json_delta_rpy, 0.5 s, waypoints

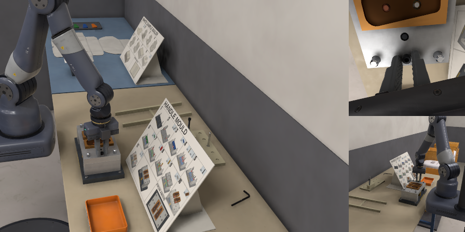R 326 -186 107, 0 0 -100, 98 21 0, 17. Base. Camera 159 -1294 899, 32 81 -49, 94 -32 7

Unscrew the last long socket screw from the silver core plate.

{"arm": {"position": {"x": 0.1, "y": 0.8, "z": -0.6}, "rotation": {"roll": 0.0, "pitch": 0.0, "yaw": -63.4}}, "base": {"forward": 0.0, "left": 0.1, "turn_left": 0.0}}
